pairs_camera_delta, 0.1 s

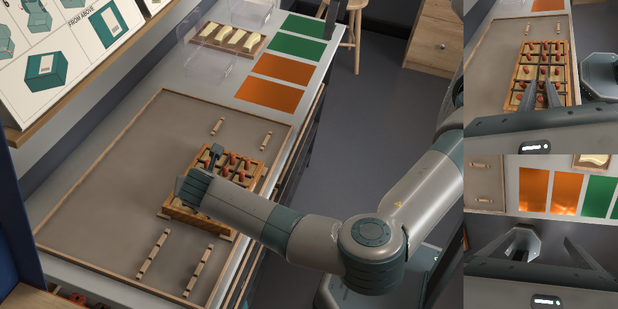R 301 -380 1505, -8 74 66, 40 -58 70, 128. L -49 92 1228, 4 10 99, 98 17 -6, 24. Base. Camera 953, 8 -74 -66

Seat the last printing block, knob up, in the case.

R: position x=+0 y=+0 z=+0 rotation rx=+0.0 ry=-0.1 rz=+0.1 | L: position x=+3 y=-18 z=-16 rotation rx=-1.2 ry=-0.1 rz=+0.0 | base forward=+0 left=+0 turn_left=+0.0
